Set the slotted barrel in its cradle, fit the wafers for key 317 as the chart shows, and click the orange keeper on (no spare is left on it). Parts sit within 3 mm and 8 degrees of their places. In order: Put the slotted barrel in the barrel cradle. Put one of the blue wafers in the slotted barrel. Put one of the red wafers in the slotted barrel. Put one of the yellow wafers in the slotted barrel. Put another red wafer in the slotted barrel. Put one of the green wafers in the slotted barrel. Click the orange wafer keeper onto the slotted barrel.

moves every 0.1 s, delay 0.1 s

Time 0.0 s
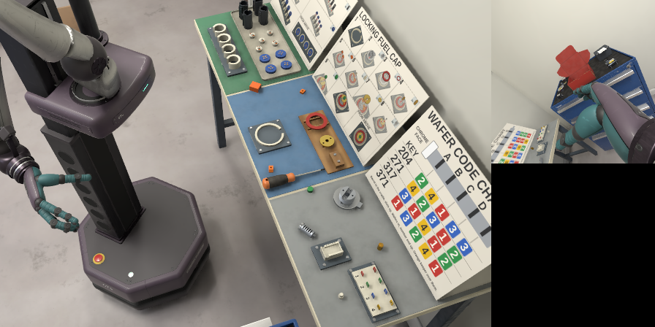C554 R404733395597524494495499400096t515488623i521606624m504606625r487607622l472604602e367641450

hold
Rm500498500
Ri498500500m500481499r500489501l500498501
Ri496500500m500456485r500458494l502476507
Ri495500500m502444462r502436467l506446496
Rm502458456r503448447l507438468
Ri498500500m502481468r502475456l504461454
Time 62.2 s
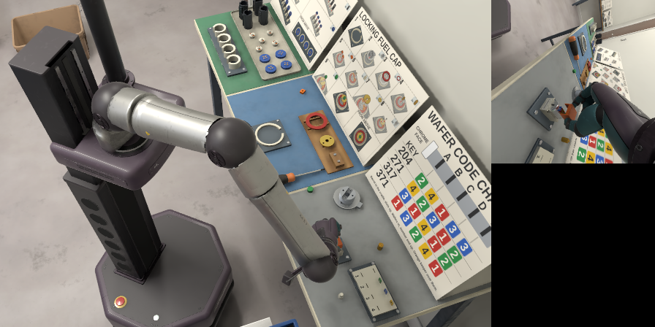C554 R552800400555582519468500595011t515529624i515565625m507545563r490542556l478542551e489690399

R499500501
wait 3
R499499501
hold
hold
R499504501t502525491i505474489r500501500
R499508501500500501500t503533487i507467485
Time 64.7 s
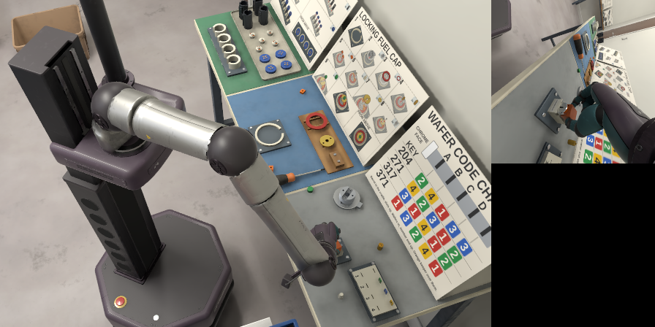C554 R552806400554582519469499595010t513529624i516564625m507545563r490543556l478542551e490695398

hold
hold
hold
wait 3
R499498500
hold
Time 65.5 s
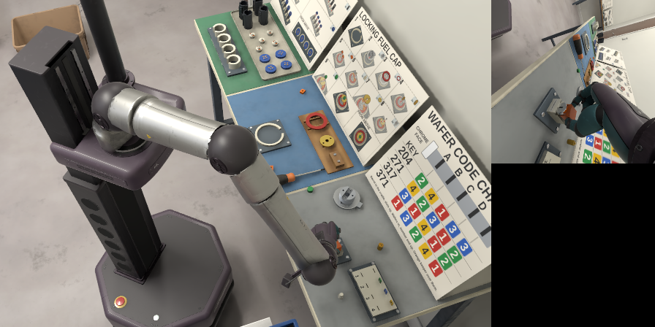C554 R552806400554582518469499595010t514529624i517564625m507545563r490543556l478542551e490694398

Rt504534485r500501499
hold
hold
hold
R499499500503503500500
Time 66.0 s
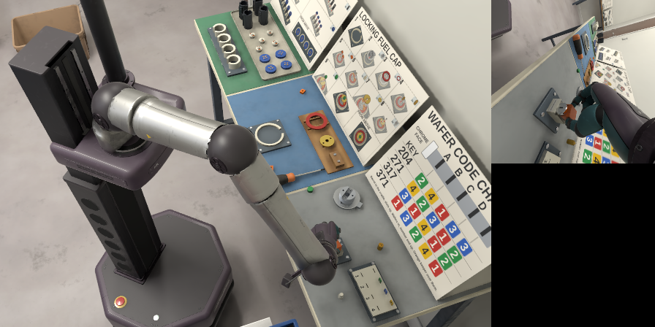C554 R552805400554582518469499595010t513529624i517564625m507545563r490543556l478542551e490694398

R499500501506506501500
R499501501506506502500
R500502501505504502500t504526491i503475490
Rt502509498i501491498
R499500500501501500500t501499500i500501500
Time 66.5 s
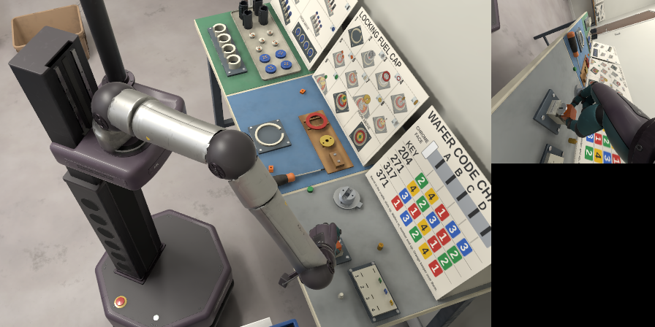C554 R552806400554582520474493596010t512529624i517564625m507545563r490543556l478542551e489696396

Rt500497500i499503500
Rt500495500i500505500
Rt501492500i499507500m500499505r500498504l501498502
Rt502494500i499506500m500498507r500499503l501498506
R499500500t502497500i498502500m500499509r500498507l500499504
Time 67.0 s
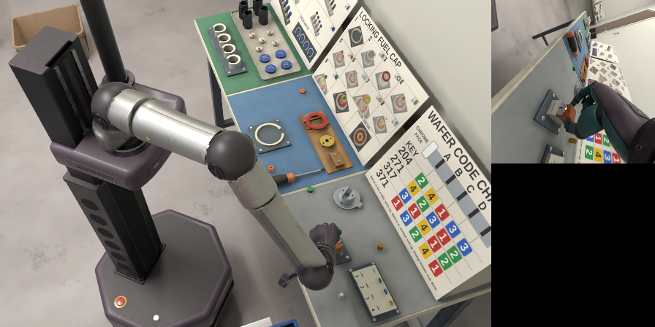C554 R552806400554582521475492597021t513522624i517572626m507544565r490542558l479540552e489696396

R499498500t502496500i499504500r500499504l500499503
R499489500t501496500m499501504r500500504l500500502
R498478501t501495500i500505500r500500502
R493466502t500496500i500504500m500500502r500500502l500500502
R485458504r500500502l500500502
